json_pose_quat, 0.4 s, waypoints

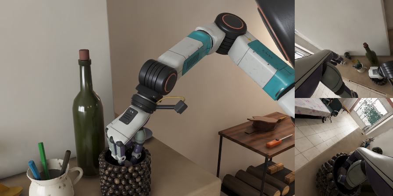R 488 -30 82, 5 -8 -100, 60 80 -3, 3, tips 15 30 122, 16 64 123, 7 33 70, -8 29 64, -17 31 57. L 446 40 470, 0 0 -100, -100 0 0, 93, tips 15 10 122, 21 -103 119, 4 -105 123, -13 -106 119, -28 -102 98. Camera 328 556 450, 18 -93 -32, -98 -19 0
{"right": {"position": [0.488, -0.030, 0.082], "rotation": [0.035, 0.316, 0.948, -0.030], "gripper": 0.003, "thumb": [0.015, 0.030, 0.122], "index": [0.016, 0.064, 0.123], "middle": [0.007, 0.033, 0.070], "ring": [-0.008, 0.029, 0.064], "little": [-0.017, 0.031, 0.057]}, "left": {"position": [0.446, 0.040, 0.470], "rotation": [0.000, 0.707, -0.707, 0.000], "gripper": 0.093, "thumb": [0.015, 0.010, 0.122], "index": [0.021, -0.103, 0.119], "middle": [0.004, -0.105, 0.123], "ring": [-0.013, -0.106, 0.119], "little": [-0.028, -0.102, 0.098]}}

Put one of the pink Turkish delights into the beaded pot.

{"right": {"position": [0.488, -0.029, 0.069], "rotation": [0.036, 0.316, 0.948, -0.029], "gripper": 0.004, "thumb": [0.015, 0.029, 0.122], "index": [0.016, 0.065, 0.123], "middle": [0.007, 0.032, 0.071], "ring": [-0.008, 0.029, 0.065]}}
